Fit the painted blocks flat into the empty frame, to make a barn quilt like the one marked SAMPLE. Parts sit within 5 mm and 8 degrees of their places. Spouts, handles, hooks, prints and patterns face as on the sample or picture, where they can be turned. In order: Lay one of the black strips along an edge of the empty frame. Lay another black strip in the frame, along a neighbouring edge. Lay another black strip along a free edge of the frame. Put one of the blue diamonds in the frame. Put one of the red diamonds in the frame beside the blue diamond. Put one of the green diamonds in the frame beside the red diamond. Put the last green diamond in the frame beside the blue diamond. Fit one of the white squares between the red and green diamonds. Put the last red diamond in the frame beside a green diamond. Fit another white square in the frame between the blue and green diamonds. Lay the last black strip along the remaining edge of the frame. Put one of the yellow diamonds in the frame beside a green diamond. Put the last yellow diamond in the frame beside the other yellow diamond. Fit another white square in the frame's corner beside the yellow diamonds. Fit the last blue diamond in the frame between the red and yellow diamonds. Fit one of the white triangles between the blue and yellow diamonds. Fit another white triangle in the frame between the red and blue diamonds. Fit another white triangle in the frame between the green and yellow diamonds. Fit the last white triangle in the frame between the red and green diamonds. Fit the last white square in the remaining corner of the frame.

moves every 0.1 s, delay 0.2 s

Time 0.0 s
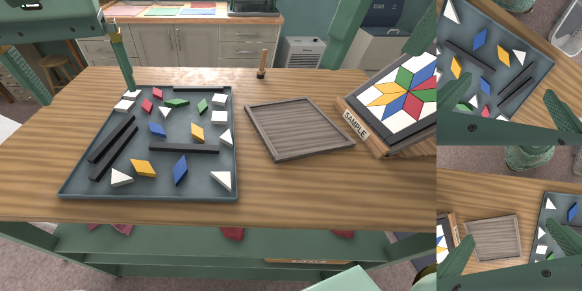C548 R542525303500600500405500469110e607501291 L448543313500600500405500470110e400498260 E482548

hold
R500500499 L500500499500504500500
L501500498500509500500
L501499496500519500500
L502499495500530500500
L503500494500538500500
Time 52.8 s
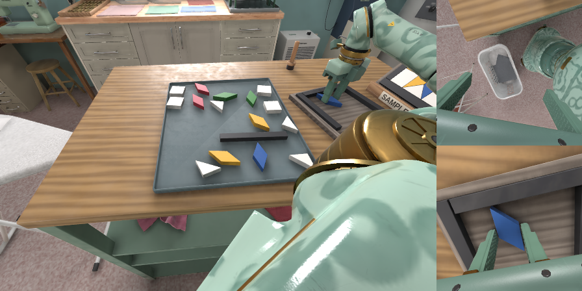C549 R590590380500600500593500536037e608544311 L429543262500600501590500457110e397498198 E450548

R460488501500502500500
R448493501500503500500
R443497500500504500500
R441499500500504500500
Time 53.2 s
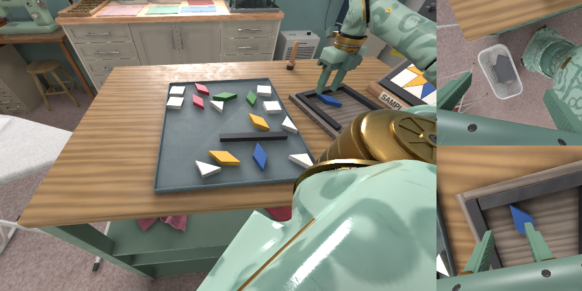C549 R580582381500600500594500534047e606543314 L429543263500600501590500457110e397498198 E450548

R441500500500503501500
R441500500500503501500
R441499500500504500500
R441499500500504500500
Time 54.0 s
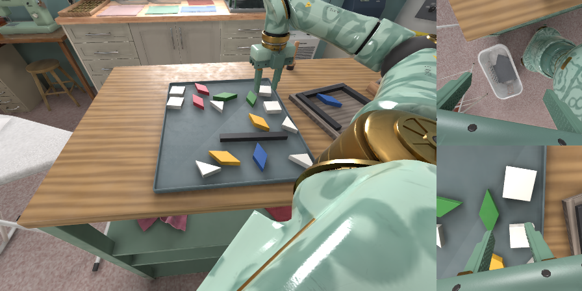C549 R531581380500600500597500523047e587540336 L429543262500600501590500457110e397498198 E450548

R441499500501503500500
R441500500500503501500
R442504500500504501500
R448505501
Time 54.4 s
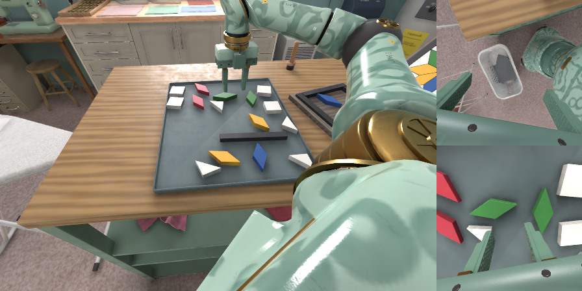C549 R507581381501600500598499518047e570537346 L429543263500600501590500457110e397498198 E450548

R457506500501503501500
R470505500
R484504500
R493503500500500500500
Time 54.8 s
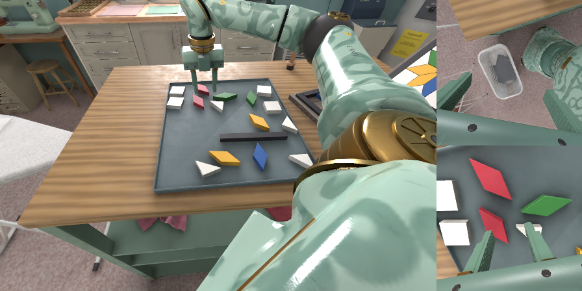C549 R485583380500600500599500513047e552536352 L429543263500600501590500457110e397498198 E450548

hold
hold
R501499500
hold
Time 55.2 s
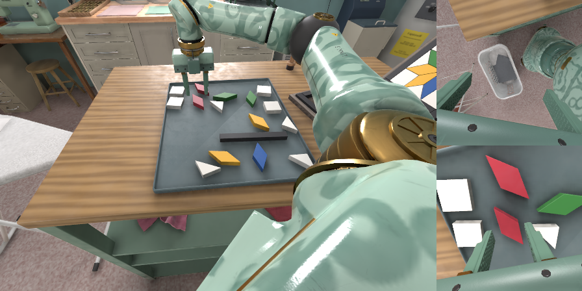C549 R480585380500600500599500512047e547537352 L429543263500600501590500457110e397498198 E450548

hold
R500503500
R500506499
R500510499500499500500
R500512499
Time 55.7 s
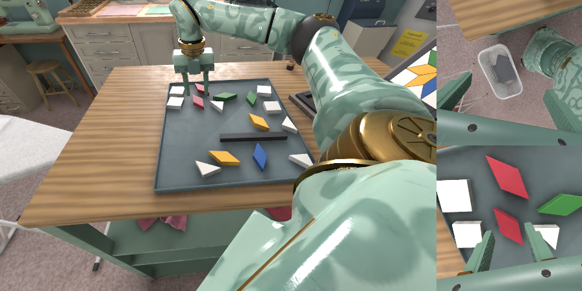C549 R480585381500600500599500512047e547537352 L429543263500600501590500457110e397498198 E450548

R500512500
R500510500
R501507500
R501505499
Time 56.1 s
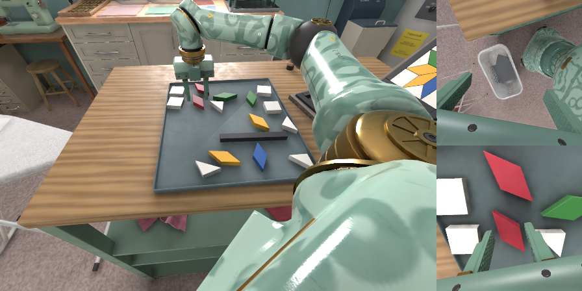C549 R480591380500600500599500513047e547539352 L429543263500600501590500457110e397498198 E450548

hold
hold
hold
R500499500500499500460
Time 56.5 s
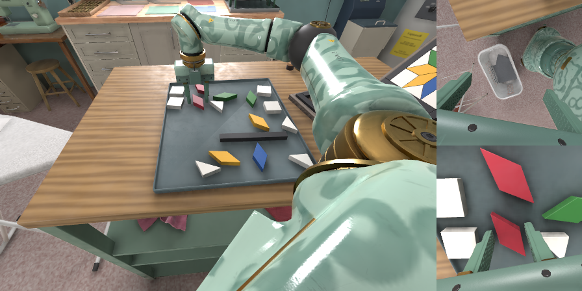C549 R480593380500600500599500513047e547540352 L429543263500600501590500457110e397498198 E450548

R500499500500500500460
R500500500500500500468
hold
hold
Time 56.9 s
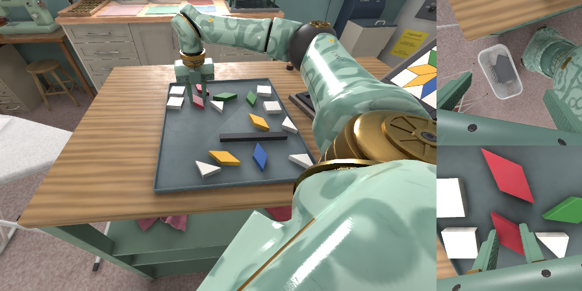C549 R480593380500600500599500513032e547540352 L429543263500600501590500457110e397498198 E450548

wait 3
R500489499
R501478499
R508474500500501500500
R517477500500502500500
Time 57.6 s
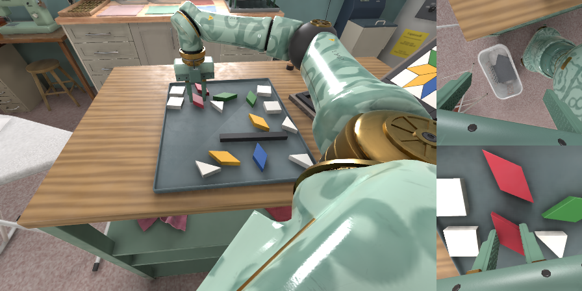C549 R480590380500600500599500514032e547539352 L429543263500600501590500457110e397498198 E450548

R532484500500505500500
R545490501500506500500
R554495501500507500500
R557498501500508500500
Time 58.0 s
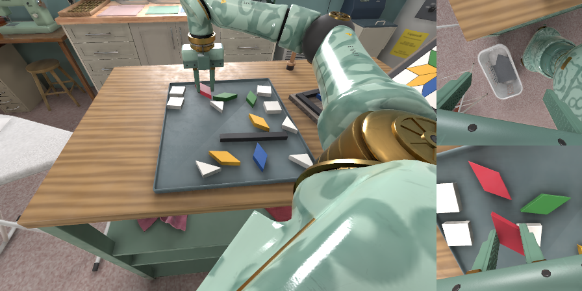C549 R490582381500600501600500509032e553536351 L429543263500600501590500457110e397498198 E450548

R557500501499508500500
R557500501499508500500
R557499501499508499500
R558499502500508499500
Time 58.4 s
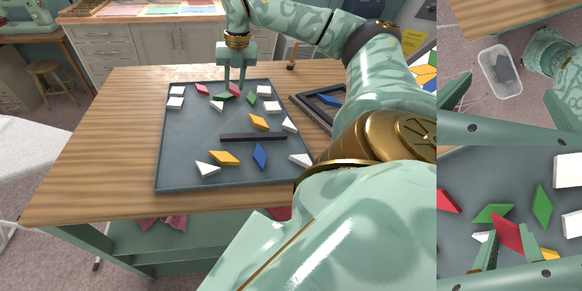C549 R513581382499600500600501498032e572538345 L429543263500600501590500457110e397498198 E450548

R557499501500507499500
R557500501500507500500
R557500501500508500500e528509477
R558500502500508499500e523509477
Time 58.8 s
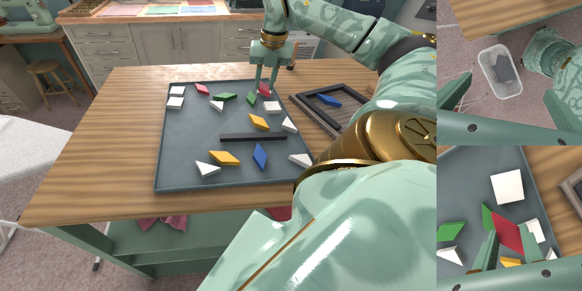C549 R536581382500600500599501487032e588540336 L429543263500600501590500457110e397498198 E450548

R557500502500508499500
R557499502500508499500
R557500501500508500500
R557501501500508500500
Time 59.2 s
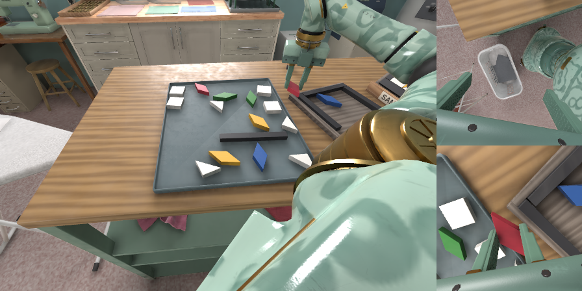C549 R560581384499600501597501476032e598543325 L429543263500600501590500457110e397498198 E450548

R557504501500507499500
R555506502500507499500
R547508501500506499500
R537508501500505499500
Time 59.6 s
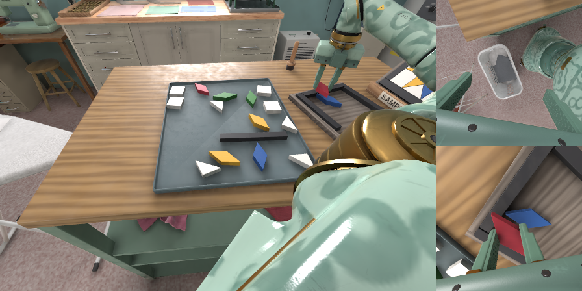C549 R584582384500600500594500466032e604543317 L429543263500600501590500457110e397498198 E450548

R523507501500503499500
R511505501
R503503500501501500500
hold
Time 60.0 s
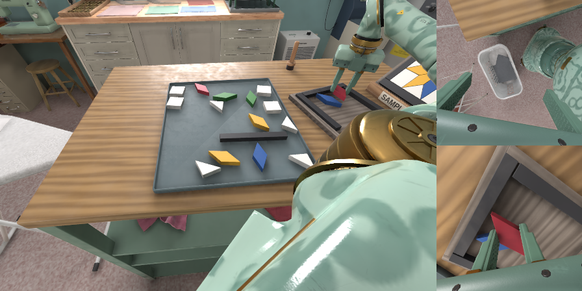C549 R597585385500600500592500460032e606543314 L429543263500600501590500457110e397498198 E450548

R500499499500500500500
hold
hold
R500500500
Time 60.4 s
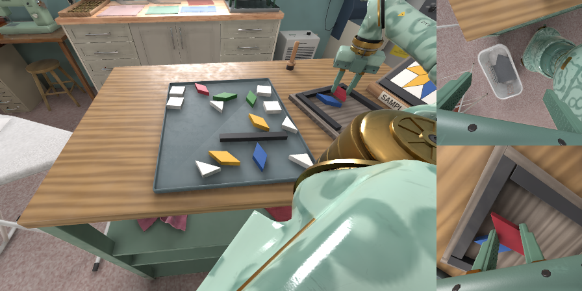C549 R598586385500600500591500459032e607543314 L429543263500600501590500457110e397498198 E450548

R501501500500501500500
R501503501
R501504501500501500500
R501504500500501500500
R501503500
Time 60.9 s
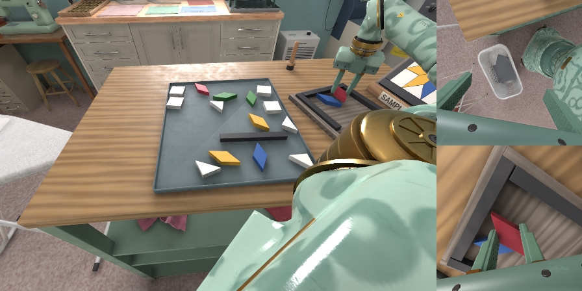C549 R598587385500600500591500458032e606543314 L429543263500600501590500457110e397498198 E450548

R500504500
R500505500
R500505499
R500504499
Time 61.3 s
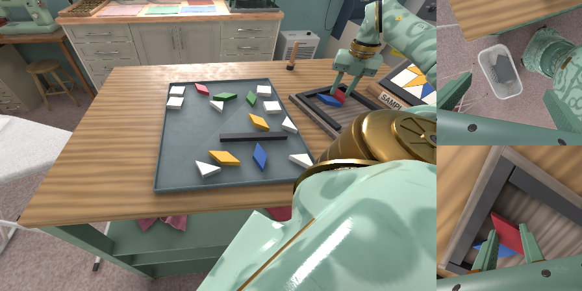C549 R598589386500600500591500458032e606544314 L429543263500600501590500457110e397498198 E450548

R500504499
R499503499500499500500
R498502499
R498502499500499500500
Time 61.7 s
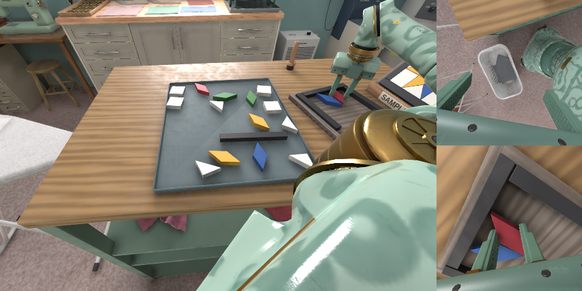C549 R598591385500600500591500458032e606545314 L429543263500600501590500457110e397498198 E450548

hold
R500501500
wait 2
R500500500
hold
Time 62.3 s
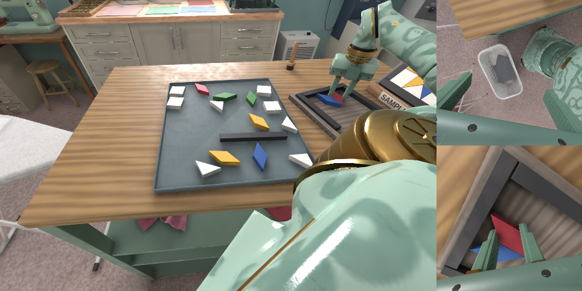C549 R597591385500600500591500459032e607545314 L429543263500600501590500457110e397498198 E450548

hold
hold
R500500500500500500510
R500500500500500500505
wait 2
R501496499
